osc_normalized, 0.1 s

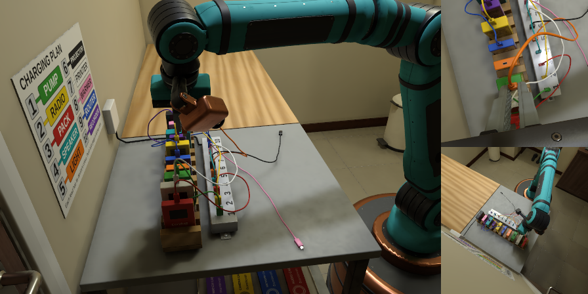R 802 120 1055, 4 -32 -95, -100 2 -5, 11. Base. Camera 774 774 1399, -6 -85 -53, -99 10 -4

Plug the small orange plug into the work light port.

[0.026, -0.023, -0.086, -0.064, 0.019, -0.002, 1.00, 0.000, 0.000, 0.000]
